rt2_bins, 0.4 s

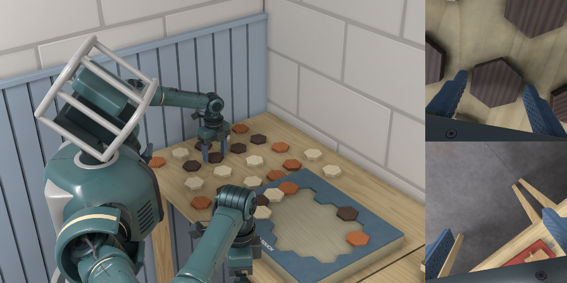R 331 -252 264, 0 0 -100, 0 100 0, 110. L 311 659 19, -2 1 -100, 83 56 -1, 69. Base. Camera 274 -1179 1153, 2 86 -51, 100 -4 -4

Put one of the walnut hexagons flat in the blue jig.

0 128 128 128 128 128 128 0 128 128 128 127 126 128 140 128 128 128
